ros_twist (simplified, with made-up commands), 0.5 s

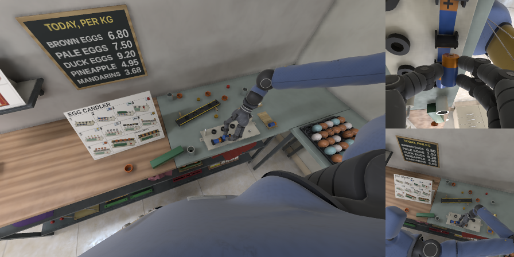R 497 -334 63, -20 43 -88, -98 -15 15, 18, tips 0 -20 175, 15 20 177, -15 20 178. Base. Head -14 56. Camera 123 -27 794, 54 -13 -83, -25 -97 0

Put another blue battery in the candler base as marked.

twist: {linear: {x: 0.009, y: 0.006, z: 0.008}, angular: {x: -0.63, y: -0.04, z: 0.00}}
gripper: {position: 0.003}
thumb: {thumb_x: 0.000, thumb_y: 0.000, thumb_z: 0.000}
index: {index_x: 0.000, index_y: 0.000, index_z: 0.000}
middle: {middle_x: 0.000, middle_y: 0.000, middle_z: 0.000}
cmd_vel: {linear: {x: 0.000, y: 0.000}, angular: {z: 0.000}}
head: {pan: 0.00, tilt: 0.00}
